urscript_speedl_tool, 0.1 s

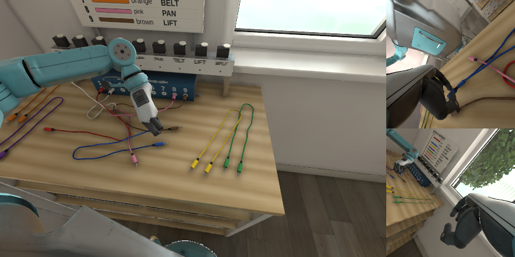R 402 194 106, -15 96 24, -26 -27 93, 10, tips 17 29 106, 18 65 107, 6 44 74. L -107 406 312, 28 96 4, -35 7 93, 1, tips 18 -35 106, 19 -57 107, 7 -44 64. Base. Camera 449, 0 79 61, 100 0 0

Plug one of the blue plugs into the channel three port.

speedl(in_tool([0.000, 0.000, 0.000, 0.00, 0.00, 0.00]), a=5) # right
rq_move(226) # right
set_thumb([0.000, 0.000, 0.000]) # right
set_index([0.000, 0.000, 0.000]) # right
set_middle([0.000, 0.000, 0.000]) # right
speedl(in_tool([0.085, 0.007, 0.028, 0.01, 0.08, 0.45]), a=5) # left
rq_move(255) # left
set_thumb([0.000, 0.000, 0.000]) # left
set_index([0.000, 0.000, 0.000]) # left
set_middle([0.000, 0.000, 0.000]) # left
set_base([0.000, 0.000, 0.00])
